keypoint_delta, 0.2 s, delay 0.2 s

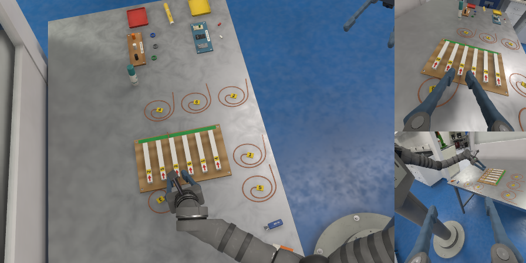R 432 1040 966, -52 43 -74, -80 6 60, 124. L -160 1262 623, -24 59 77, 96 0 29, 28. Camera 1326, -7 85 53, 100 8 0

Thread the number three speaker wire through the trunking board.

R500500500 L509423441535496502531496518
